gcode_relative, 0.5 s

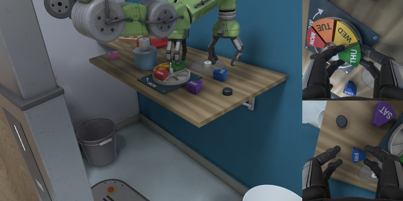R 512 -273 100, 0 0 -100, -31 95 0, 53, tips 18 -34 147, 18 35 147, -18 35 146, -18 -34 147. L 497 -51 55, -21 -7 -98, 92 31 -22, 34, tips 19 25 146, 18 -25 146, -18 -26 146, -18 24 146. Base. Camera -315 -739 463, 59 64 -49, 70 -71 -9

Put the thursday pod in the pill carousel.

T1 G91 G1 X0.0 Y0.0 Z0.0 A0.0 B0.0 C0.0 S53.3
T2 G91 G1 X-1.1 Y3.7 Z-1.7 A0.1 B0.0 C9.9 S53.5
T2 M100 (thumb) 0.0 10.0 0.0
T2 M100 (index) 0.0 -12.8 0.0
T2 M100 (middle) 0.0 -11.8 0.1
T2 M100 (ring) 0.0 10.4 -0.1
